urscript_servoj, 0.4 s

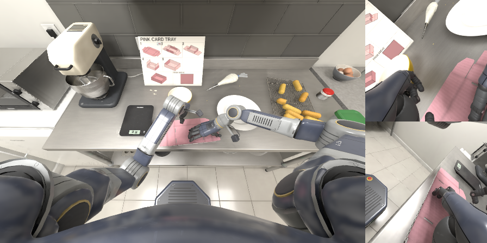R joints 52 71 -116 91 106 -48 -72, 388 -126 -2, 0 -2 -100, -14 99 -2, 96, tips 15 -36 106, 21 130 107, 4 132 106, -12 131 104, -31 125 83. L joints -15 24 -18 88 -1 -79 15, 501 -13 45, -7 2 -100, -95 31 7, 28, tips 16 -17 107, 16 -76 107, 6 -44 75, -10 -40 66, -21 -39 60. Torso joints 694. Base. Head 0 58. Camera 103 -2 640, 53 0 -85, 0 -100 0
servoj([0.9146, 1.2336, -2.0184, 1.5825, 1.8462, -0.8372, -1.2505]) # right
rq_move(0) # right
set_thumb([0.015, -0.036, 0.106]) # right
set_index([0.021, 0.130, 0.107]) # right
set_middle([0.004, 0.132, 0.106]) # right
set_ring([-0.012, 0.131, 0.104]) # right
set_little([-0.031, 0.125, 0.083]) # right
servoj([-0.2629, 0.4270, -0.3077, 1.5383, -0.0167, -1.3869, 0.2599]) # left
rq_move(181) # left
set_thumb([0.016, -0.017, 0.107]) # left
set_index([0.016, -0.076, 0.107]) # left
set_middle([0.006, -0.044, 0.075]) # left
set_ring([-0.010, -0.040, 0.066]) # left
set_little([-0.021, -0.039, 0.060]) # left
set_torso([0.694])
set_base([0.000, 0.000, 0.0000])
set_head([0.0004, 1.0125])

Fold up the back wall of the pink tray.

servoj([0.9025, 1.2068, -2.0308, 1.5456, 1.8307, -0.8315, -1.2648]) # right
set_thumb([0.015, -0.036, 0.107]) # right
set_middle([0.004, 0.129, 0.109]) # right
set_ring([-0.012, 0.130, 0.104]) # right
servoj([-0.2619, 0.4188, -0.3060, 1.5176, -0.0206, -1.3588, 0.2684]) # left
set_index([0.016, -0.077, 0.107]) # left
set_middle([0.006, -0.043, 0.074]) # left
set_torso([0.693])
set_base([0.000, 0.000, 0.0002])
